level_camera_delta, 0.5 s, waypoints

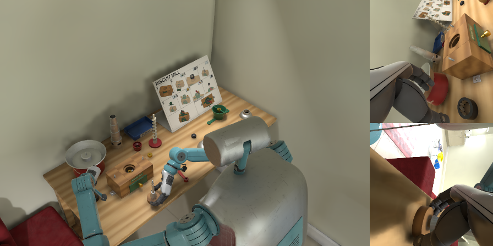R -118 1272 951, -67 74 -8, 11 0 -99, 52, tips 16 10 124, 21 77 126, 5 76 126. L -374 1156 935, -29 93 23, -17 19 -97, 63, tips 15 -8 124, 21 -86 125, 4 -86 125. Base. Camera 1290, 1 66 76, 100 -2 0

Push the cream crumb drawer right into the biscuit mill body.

R463501479500500500485t501515499i500490499m500496500 L500500500500500500501t500500500i500501500m501500500
